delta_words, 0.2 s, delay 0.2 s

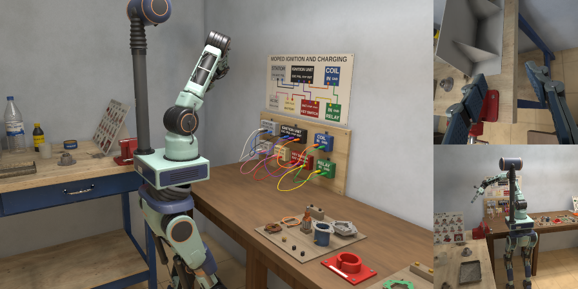R -176 224 1866, -71 64 28, 63 42 65, 60. Base. Camera 599, 0 25 97, 100 0 0

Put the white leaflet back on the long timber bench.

R left 109 up 6 away 41 tipaway 2 cw 7 tipleft 3
